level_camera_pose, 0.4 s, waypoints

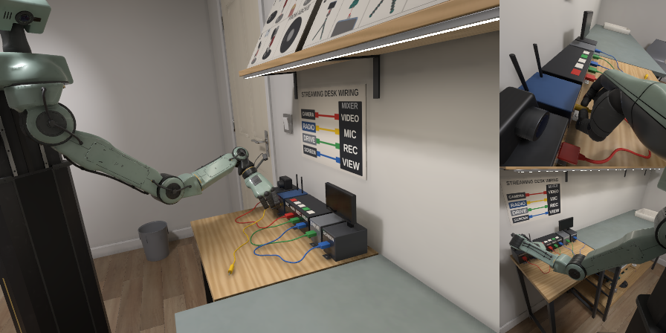R 64 469 1158, 39 92 9, 24 0 -97, 0, tips 21 43 128, 25 67 131, 8 54 76, -13 52 68. Base. Camera 504, -2 24 97, 100 10 0
R516617539539592509524500403000t500500500i500500500m500500500r500500500 B500500500

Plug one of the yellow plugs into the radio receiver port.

R517617539539592509524500403000t502504498i501496498
